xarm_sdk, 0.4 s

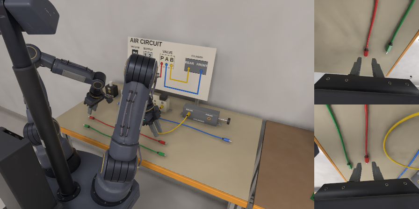R 379 -185 63, 0 -39 -92, 100 0 0, 28. L 378 232 64, -1 39 -92, -100 -1 1, 28. Base. Camera -334 -563 728, 75 40 -53, 47 -89 -1
right.set_servo_cartesian([379.0, -185.3, 63.3, 180.0, 23.2, 90.2])
right.set_gripper_position(220)
left.set_servo_cartesian([377.9, 232.1, 64.3, 179.4, 23.0, -89.8])
left.set_gripper_position(220)
base.move(0.0, 0.0, 0.0)

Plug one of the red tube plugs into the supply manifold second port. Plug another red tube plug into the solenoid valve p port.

right.set_servo_cartesian([379.0, -185.3, 63.1, 180.0, 23.1, 90.2])
left.set_servo_cartesian([378.9, 228.7, 61.4, 179.6, 23.0, -90.1])
